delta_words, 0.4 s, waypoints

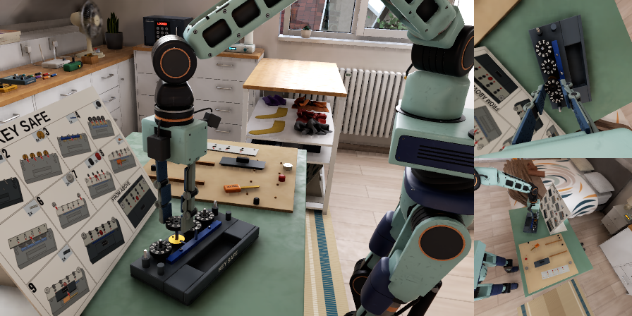R -93 386 619, 0 100 1, 86 1 -52, 37. Base. Camera 476, 2 40 92, 100 -5 0

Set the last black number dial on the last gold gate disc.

R down 13 away 1 tipaway 0 close 10
